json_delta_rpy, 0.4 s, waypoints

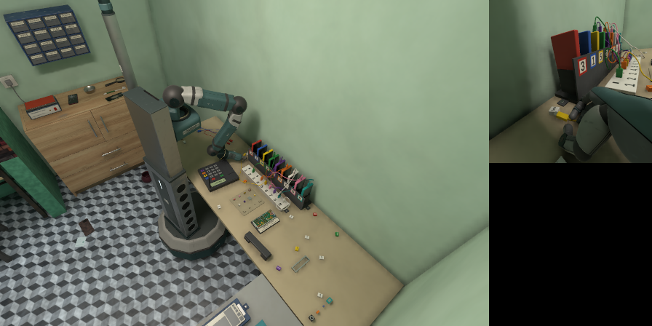R 375 -183 -1, 75 12 -66, 16 -99 0, 4, tips 18 33 106, 18 61 107, 6 44 75. Base. Camera -541 -1028 1249, 51 46 -73, 68 -73 1

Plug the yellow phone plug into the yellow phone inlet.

{"arm": {"position": {"x": -2.9, "y": 0.4, "z": 9.9}, "rotation": {"roll": 0.4, "pitch": 0.3, "yaw": 0.0}, "grip": 0.16, "thumb": {"thumb_x": 0.0, "thumb_y": -6.1, "thumb_z": 0.0}, "index": {"index_x": -2.0, "index_y": 11.0, "index_z": 1.0}, "middle": {"middle_x": -0.2, "middle_y": -0.2, "middle_z": 0.7}}, "base": {"forward": -0.1, "left": 0.0, "turn_left": 0.0}}
